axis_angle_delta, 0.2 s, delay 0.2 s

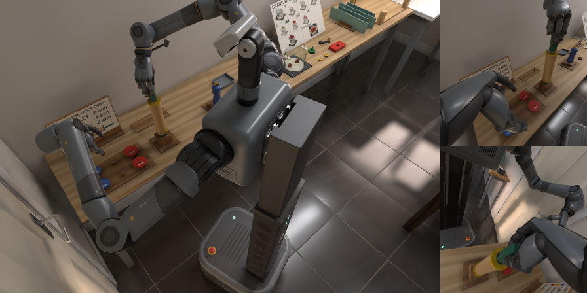R 516 -52 1136, 0 0 -100, -50 86 1, 20, tips 17 25 124, 25 61 125, 6 63 124, -13 42 57. L 518 245 1098, -30 -31 -90, -81 58 7, 46, tips 17 -3 123, 27 -89 125, 6 -44 75, -13 -40 66. Base. Camera -250 593 1974, 35 -51 -78, -84 -54 -2

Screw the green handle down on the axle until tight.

right position: 0.1 0.1 0.0; rotation: 0.02 -0.03 -1.00 16.9; gripper: 0.8; thumb: 0.0 -0.1 0.0; index: 0.0 0.1 0.0; middle: 0.0 0.1 0.0; ring: 0.0 -0.1 0.0
left position: 0.0 0.0 0.0; gripper: 4.7; thumb: 0.0 0.0 0.0; index: 0.0 0.0 0.0; middle: 0.0 0.0 0.0; ring: 0.0 0.0 0.0
base: 0.0 0.0 0.0
